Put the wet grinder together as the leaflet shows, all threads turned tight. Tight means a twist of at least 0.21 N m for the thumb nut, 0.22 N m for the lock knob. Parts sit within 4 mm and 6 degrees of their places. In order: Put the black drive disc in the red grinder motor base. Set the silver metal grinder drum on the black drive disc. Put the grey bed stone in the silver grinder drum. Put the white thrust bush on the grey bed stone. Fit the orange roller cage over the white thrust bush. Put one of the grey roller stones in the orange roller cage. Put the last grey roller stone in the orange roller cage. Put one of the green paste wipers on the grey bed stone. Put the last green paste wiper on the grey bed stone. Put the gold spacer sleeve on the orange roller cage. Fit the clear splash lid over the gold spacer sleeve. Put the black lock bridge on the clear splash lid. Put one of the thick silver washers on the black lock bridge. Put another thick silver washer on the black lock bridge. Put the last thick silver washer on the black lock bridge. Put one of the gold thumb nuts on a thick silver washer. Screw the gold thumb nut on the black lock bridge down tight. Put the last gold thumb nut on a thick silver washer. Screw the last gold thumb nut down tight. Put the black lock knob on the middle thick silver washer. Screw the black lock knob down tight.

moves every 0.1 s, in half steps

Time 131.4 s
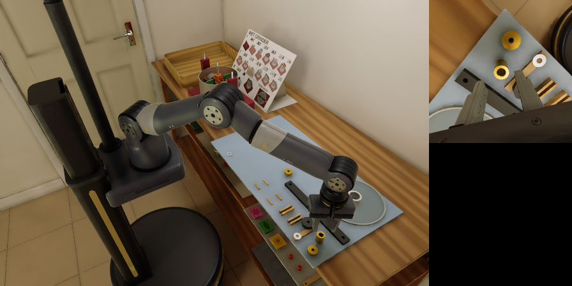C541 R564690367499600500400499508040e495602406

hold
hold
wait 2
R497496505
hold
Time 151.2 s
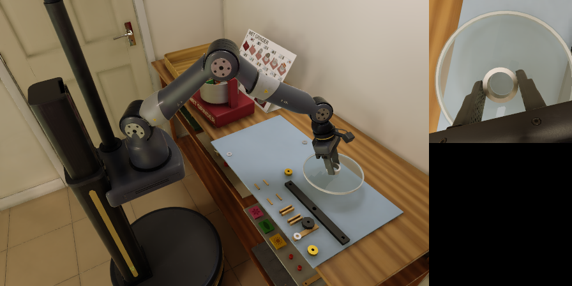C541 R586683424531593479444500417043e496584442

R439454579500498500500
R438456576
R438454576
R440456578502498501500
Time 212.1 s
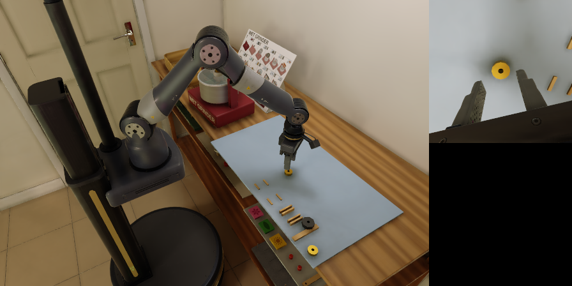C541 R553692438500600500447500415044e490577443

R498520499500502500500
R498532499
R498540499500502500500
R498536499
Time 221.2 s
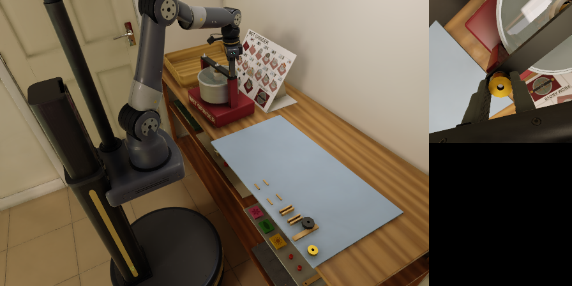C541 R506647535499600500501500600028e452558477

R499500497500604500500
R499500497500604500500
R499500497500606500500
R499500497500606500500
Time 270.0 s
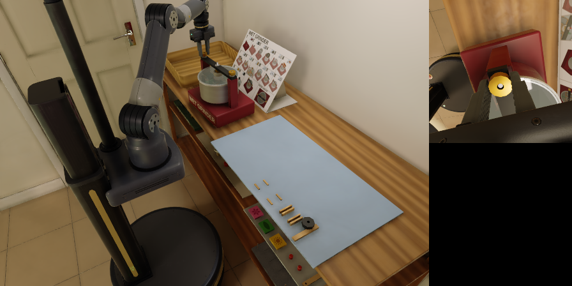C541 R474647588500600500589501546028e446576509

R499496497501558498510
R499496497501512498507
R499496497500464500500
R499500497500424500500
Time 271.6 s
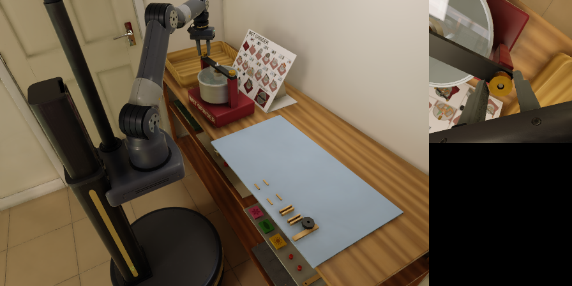C541 R474647588499600500401499515035e446576509

R499498497500392500500
R499498497500392500500
R499498497500388500500
R499498497501390498500
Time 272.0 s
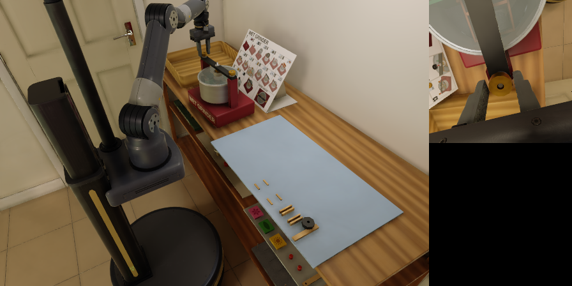C541 R474647588499600500422499438035e446576509

R499498497501392498500
R499498497500392500500
R498498499500390500500
R499498497500390500500
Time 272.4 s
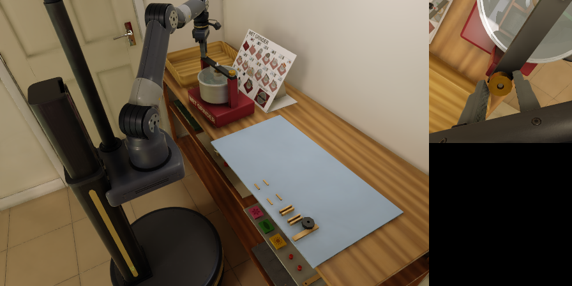C541 R474647588499600500492500400035e446576509

R499498497500390500500
R499498497500390500500
R499500497500394500500
R499498497501412498500
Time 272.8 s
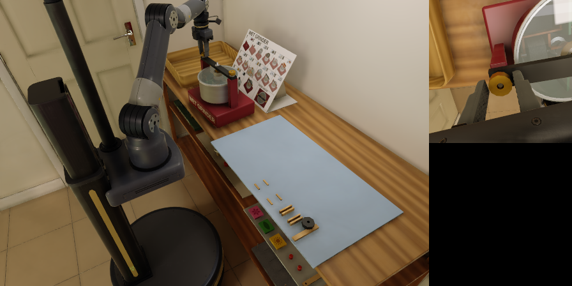C541 R474647588500600500566500425035e446576509

R499498497501438498500
R499498497500466500500
hold
hold
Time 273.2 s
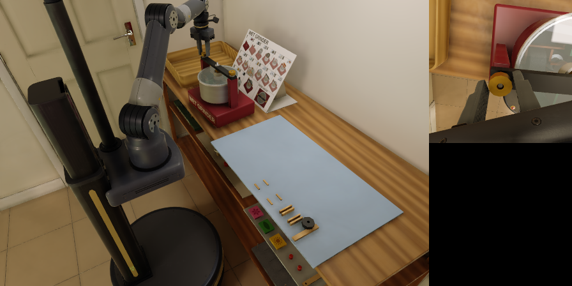C541 R474647588500600500580500440035e446576509

hold
hold
hold
R499500497
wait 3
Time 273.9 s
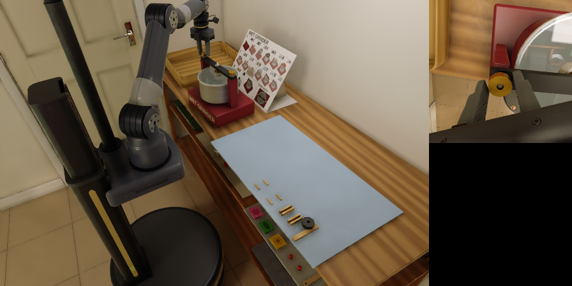C541 R474647588500600500580500440035e446576509

R499498497500522500464
R499498497500548500500
R499498497500576500500
R499498497500596500500
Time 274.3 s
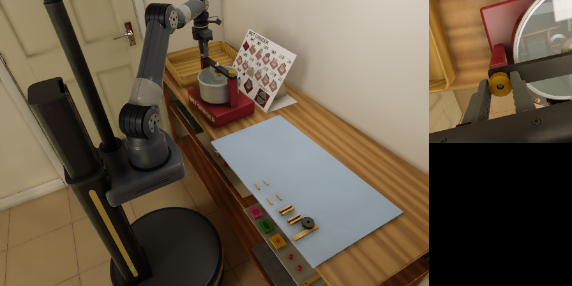C541 R474647588500600500547500412028e446576509

R499498497500606500500
R499498497501606498500
R499498497501606498500
R499498497500608500500
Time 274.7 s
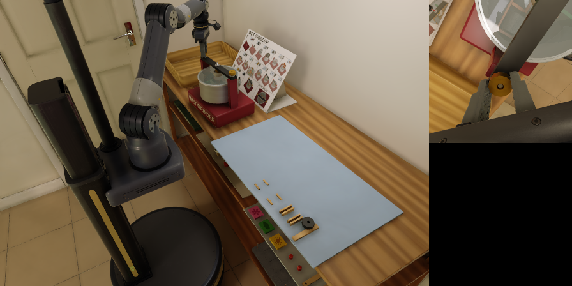C541 R474647588500600500469500405028e446576509

R499498497500608500500
R499498497500608500500
R499498497500608500500
R499498497500608500500
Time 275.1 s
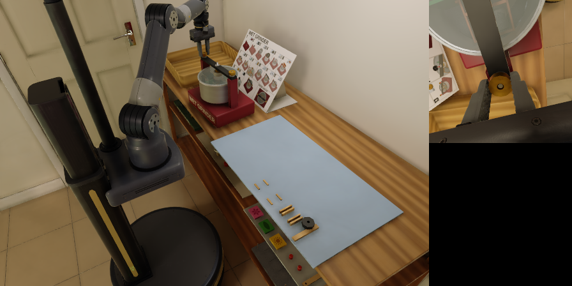C541 R474647588500600500410499457028e446576510

R499498497501610498500
R499498497501608498500
R499496497500608500500
R499496497500606500500
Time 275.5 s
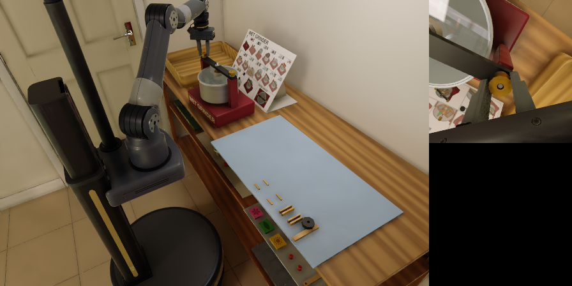C541 R474647588500600500407500536028e446576510

R499496497501610498500
R499496497501608498500
R499496497500608500500
R499496497500608500500
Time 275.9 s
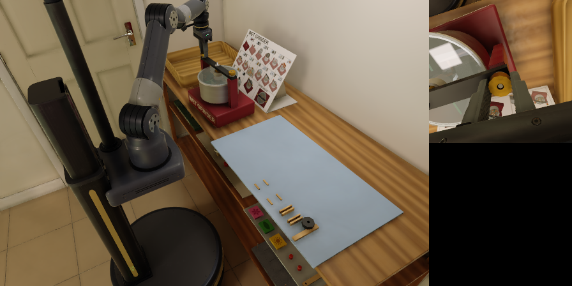C541 R474647588500600500462500592028e446576509

R499496497500608500500
R499496497500610500500
R499496497500608500500
R499496497500608500500
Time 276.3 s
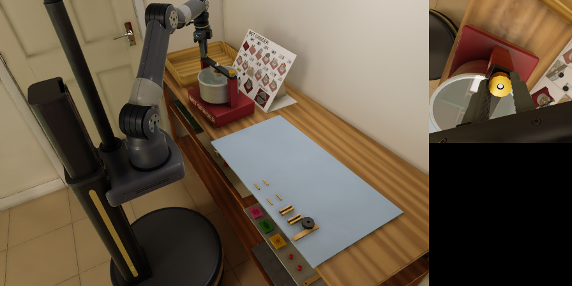C541 R474647588500600500541500591028e446576509

R499496497500608500500
R499496497500608500500
R499498497500588500500
R499498497501562498500
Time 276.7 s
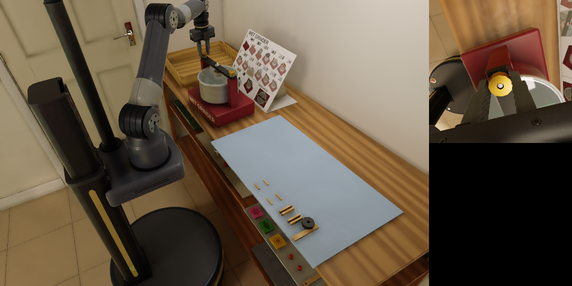C541 R474647588500600500590500544030e446576509

R499498497500534500500
hold
hold
R499498497500500500510
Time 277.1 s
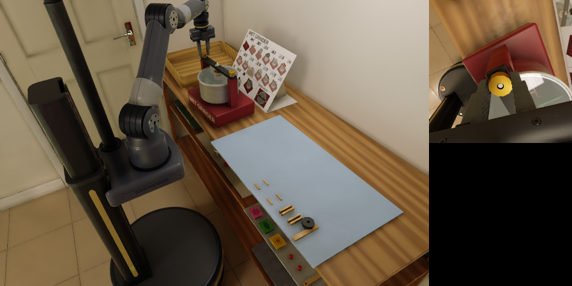C541 R474647588500600500594500535030e446576509

hold
hold
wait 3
R499484497
R500468493
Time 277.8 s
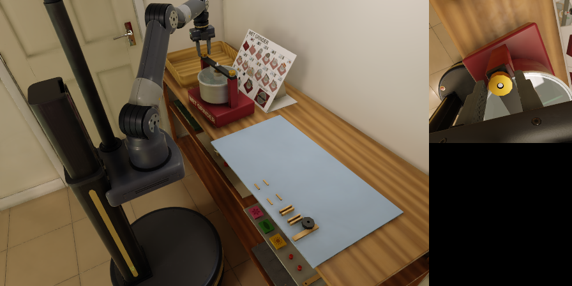C541 R474646588500600500594500535039e446576509

R503462468500488500500
R508466438500474500500
R514470412500462500500
R515478399500454500500
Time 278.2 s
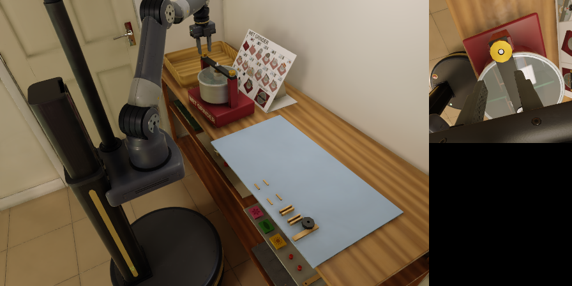C541 R476639577500600500586500550039e445567499

R518484391500450500500
R521488391500450500503
R524492393500452500500
R526498394500452500500
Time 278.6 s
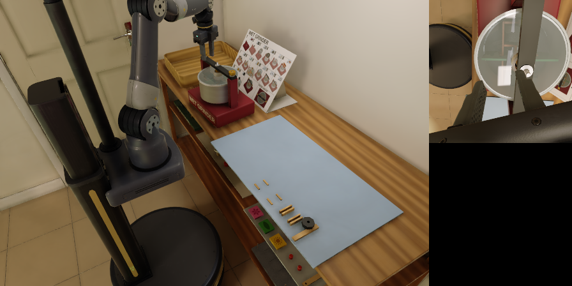C541 R481636554500600501562500578042e442556481

R529502394498450499500
R530506395498450499500
R533512399498450499500
R538518398500450500500
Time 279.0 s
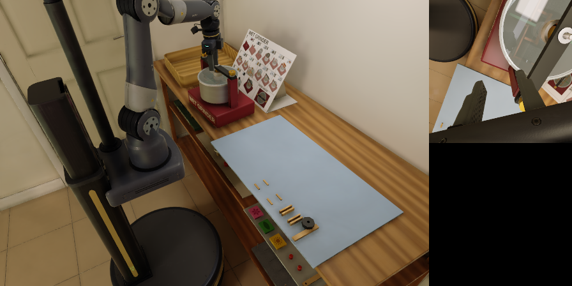C541 R488638531500600500529500596042e439552468

R540524402499452502500
R542528403497452501503
R542530403498450499500
R544530404499450497500
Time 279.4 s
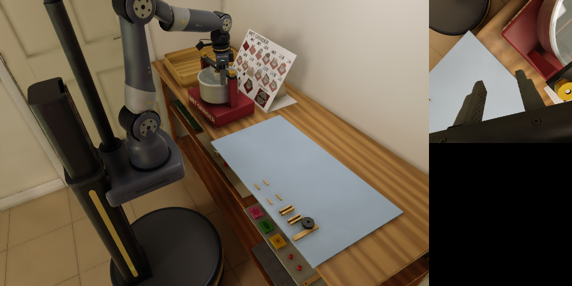C541 R497644510499600500492500600042e438550460

R544530404498452499500
R544530404498452499500
R543530406500452500500
R544532404500450500500
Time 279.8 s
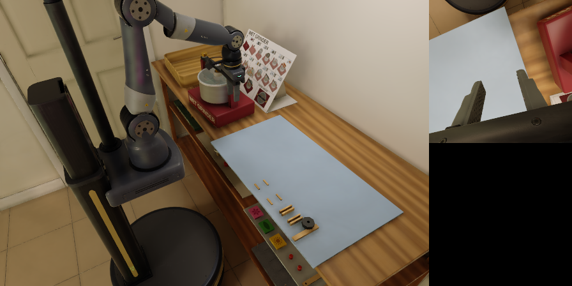C541 R506651490500600501458499591045e441550457

R545530405498450499500
R543530406498452499500
R544532404498452499500
R544532404498452499503
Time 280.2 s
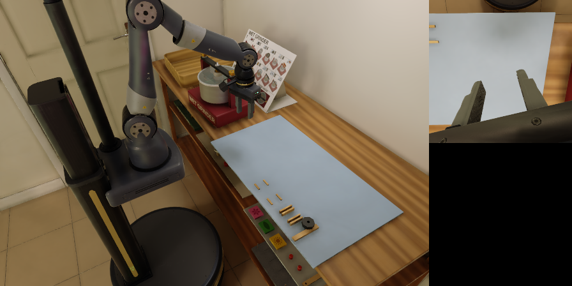C541 R516658469499600501428499569045e448552453

R544530407498452499500
R544530407498452499500
R545530405498452499500
R544530407498452499500
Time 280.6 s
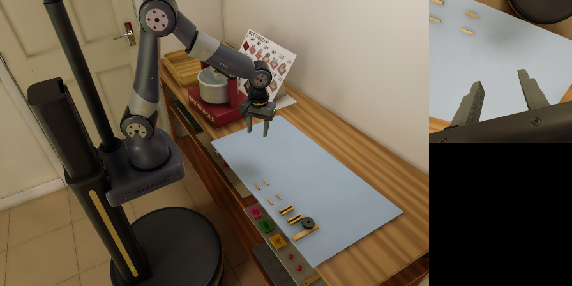C541 R525665448499600501408499539048e458555448

R545532405498450499500
R545532405498450499500
R544530404498452499503
R543530406498452499500
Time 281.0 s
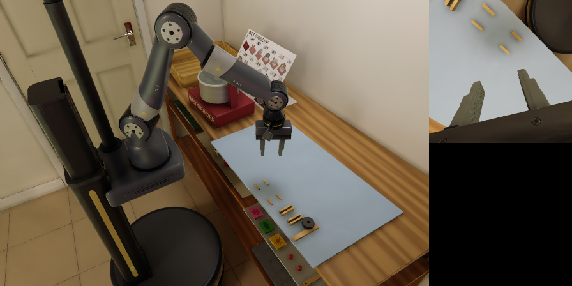C541 R535672428500600501400500503051e470561439

R543530406500452500500
R544532407500452500500
R544532407498452499500
R543530406498452499500
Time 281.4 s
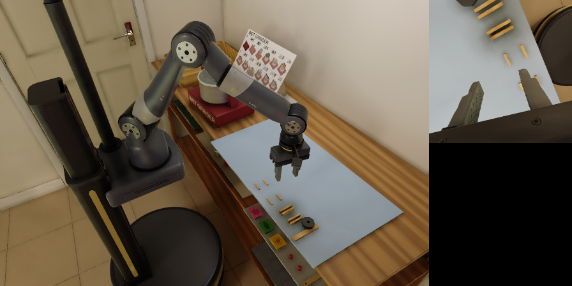C541 R545679407499600501405500468051e480571428

R541530407498452499500
R540530409498452499500
R539528415498456499500
R532526428501462498500
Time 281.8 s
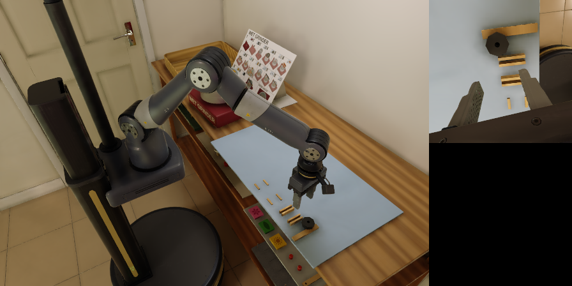C541 R554686387499600500422500437051e489584417

R522526454501476498500
R509524480498488499500
R502514494
hold
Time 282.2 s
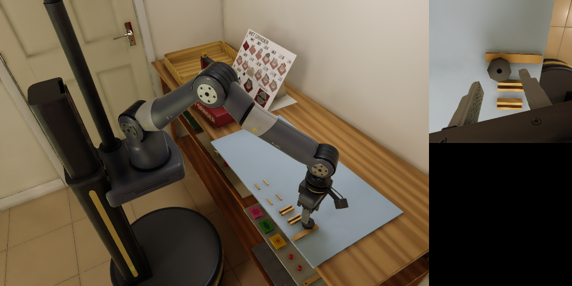C541 R558691381500600500431500428051e492590413

hold
R499498502
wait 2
R498500503
R497500505
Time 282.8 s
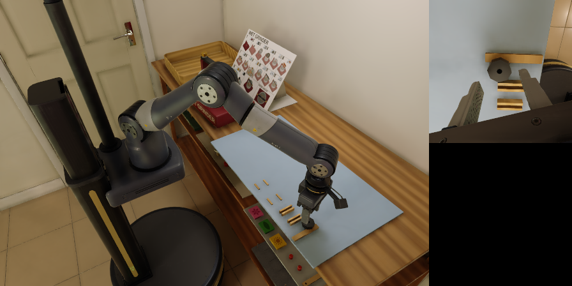C541 R558691381500600500431500428051e492590413

hold
hold
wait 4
R500508500
R500520500
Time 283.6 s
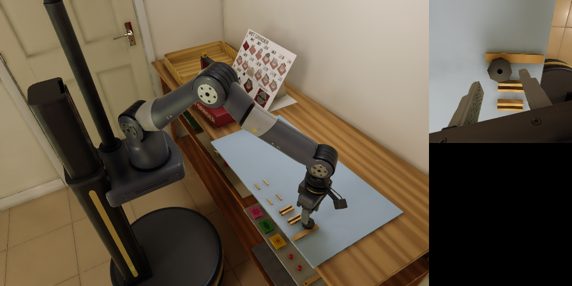C541 R558692381500600500431500428051e492590413

R502532501
R502536501
R499534502
R499526502
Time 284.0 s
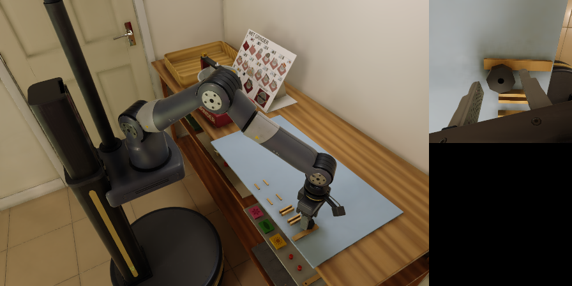C541 R558700381500600500431500428051e494595412

R497520501
R497516501
R498508499
R500502500
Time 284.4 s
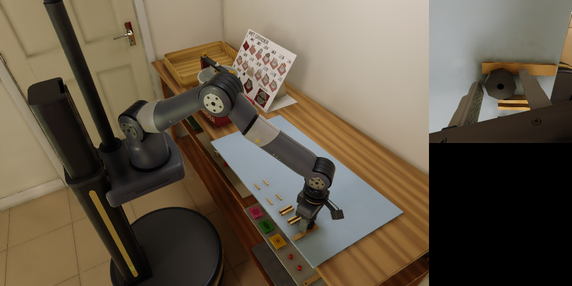C541 R558703381500600500431500428051e495597412

hold
hold
R499498502500500500460
R499498502500500500460
R497498501500500500460
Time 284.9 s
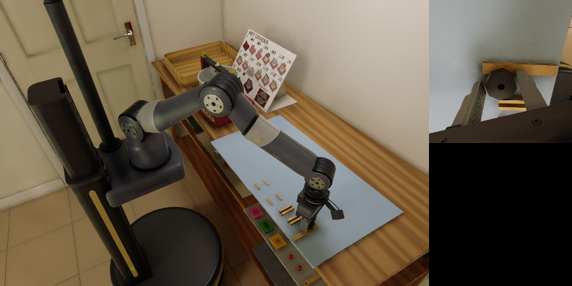C541 R558703381500600500431500428040e495597412

R497498501500500500460
hold
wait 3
R499484502
R497468505500498500500
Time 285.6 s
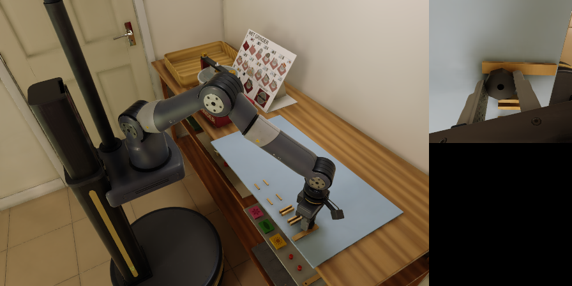C541 R558702381500600500431500428036e495596412

R489454524500494500500
R477450547500490500500
R469448571500484500500
R463450586500480500500
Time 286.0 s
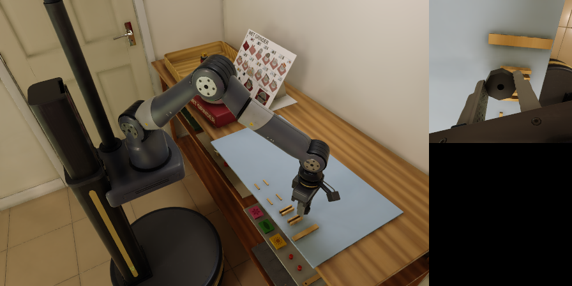C541 R554692391500600500437500423036e490585418

R460452591500480500500
R460452591502480501500
R461452589502480501500
R461452589500480500500
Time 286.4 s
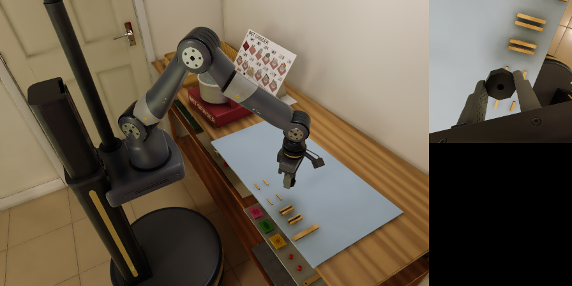C541 R545682410500600500449500414036e481571430

R461454589500480500500
R461452589502478501500
R461452589502478501500
R460452591502480501500
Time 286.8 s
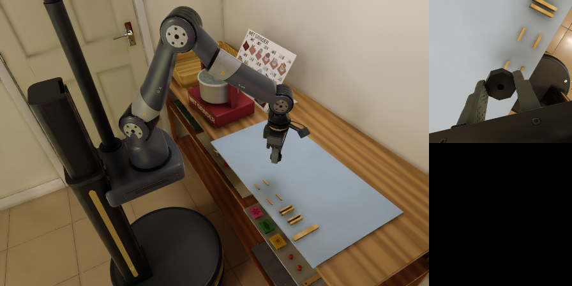C541 R537671430500600500464500407036e470561440

R461454589502480501500
R461452589502480501500
R462452591500480500500
R462452591500480500500
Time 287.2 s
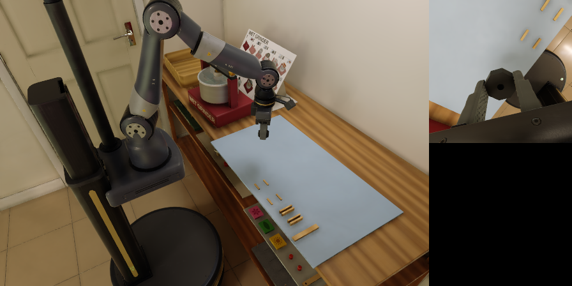C541 R528661449500600500478500402036e458555448

R461452589502478501500
R462454588502480501500
R462454588502480501500
R461452589502480501500
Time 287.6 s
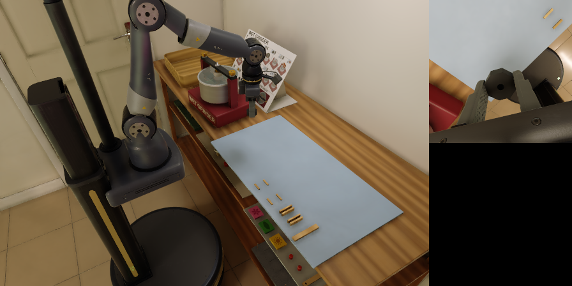C541 R520651469500600500494500400036e447551453

R462452588500480500500
R462452591500480500500
R462454591502480501500
R464456589502478501500
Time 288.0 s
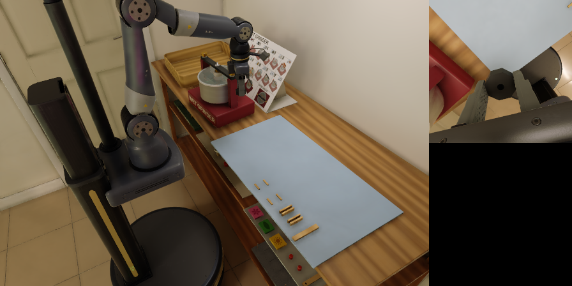C541 R511641489500600500510500400036e440550456

R465460590502478501500
R465462594502480501500
R466466596502480501500
R470470598502478501500
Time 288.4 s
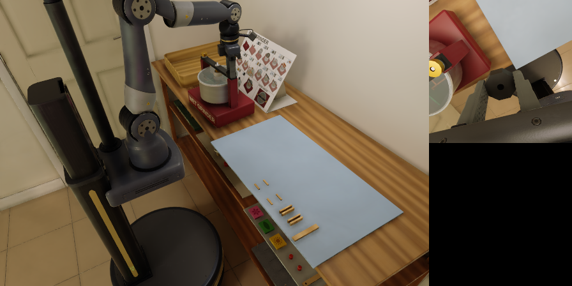C541 R503632509500600500525500403036e439550460

R470476601500478500500
R470482601500478500500
R472486602502478501500
R475490604503476499500
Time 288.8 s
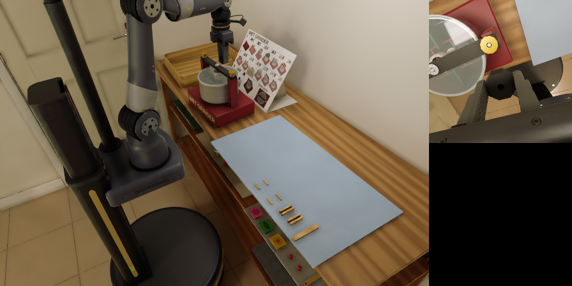C541 R497628532500600499542499409036e442553470

R476494602503476499500
R477498601502478501500
R480500593502480501500
R484502581500484500500
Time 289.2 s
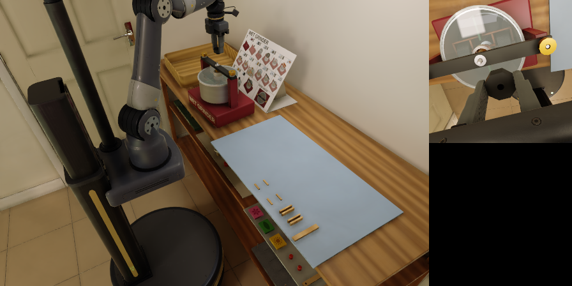C541 R492628554500600500557500418036e447559484

R489510551500490500500
R494518523502494501500
R498512506
hold
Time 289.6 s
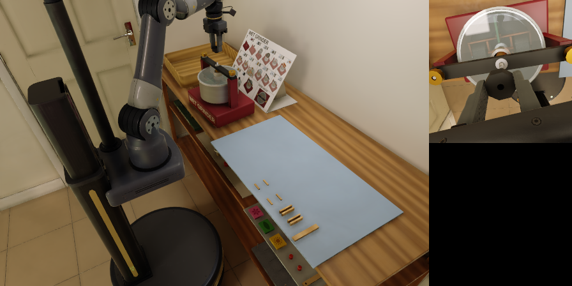C541 R490631562499600500561500421036e448562490

hold
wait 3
R499498494
R500498493
hold
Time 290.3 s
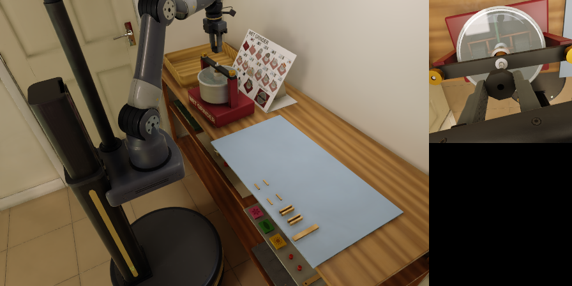C541 R490631562499600500561500421036e448562489

hold
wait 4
R501510496
R501522496
R499536497
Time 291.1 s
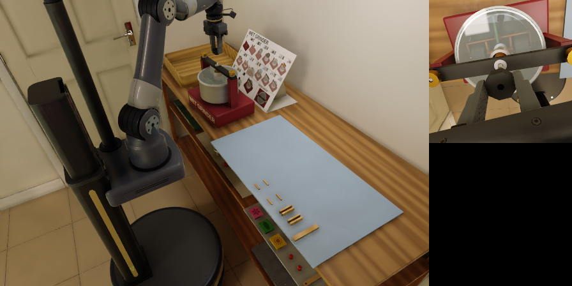C541 R490633561499600500561500421036e448562489

R499542497
R499538497
R499526497501500498500
R499518497
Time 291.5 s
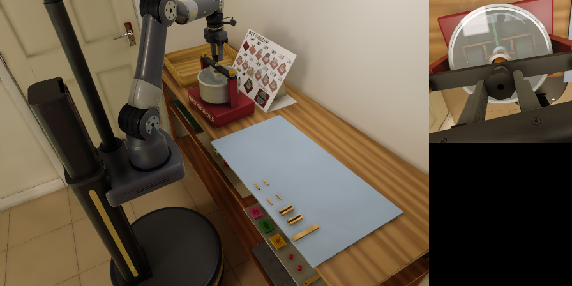C541 R490641562500600500561500421036e449563490

R499514497
R499514497
R499514497
hold
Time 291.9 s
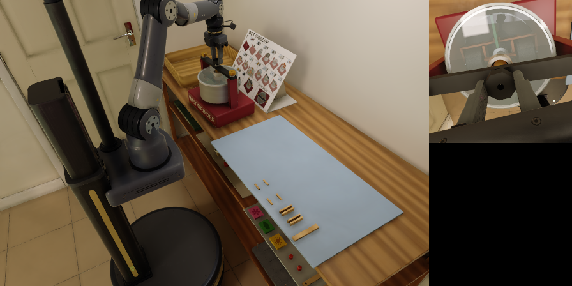C541 R490645561500600500561500421036e449563491

hold
R499502497500522500500
R499502497500546500500
R499502497500574500500
